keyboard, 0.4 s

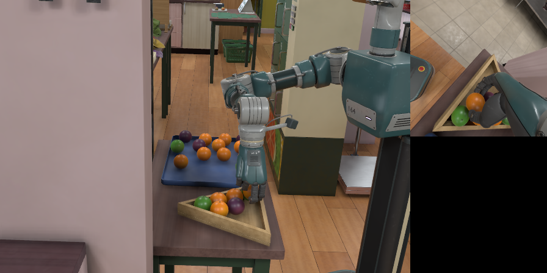R 147 583 1085, -3 88 48, 8 48 -88, 38, tips 16 20 124, 24 72 125, 7 73 125, -10 42 56, -22 41 51. Camera 1419, 1 37 93, 100 -3 0

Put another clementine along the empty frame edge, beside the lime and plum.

> a15 r38 w32 k1 e1 x15
